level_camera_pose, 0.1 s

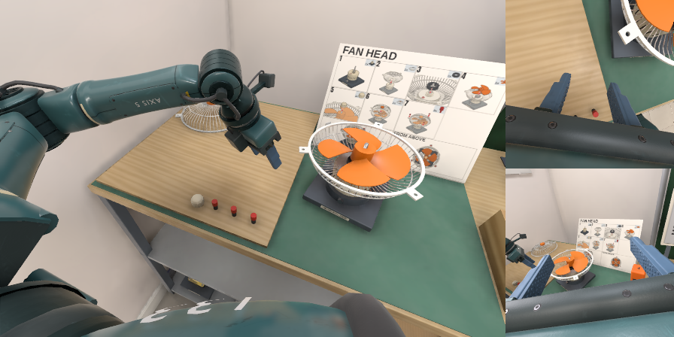R 423 87 73, -12 7 99, 99 -8 13, 110. L 29 337 382, 36 91 20, 62 -7 -78, 54. Base. Head 23 45. Camera 1342, 0 70 71, 100 0 0
R606522268488507599599492513110 L507584346536591520562493422054 B500500500 E500500

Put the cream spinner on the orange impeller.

L495589344524596516570494429054
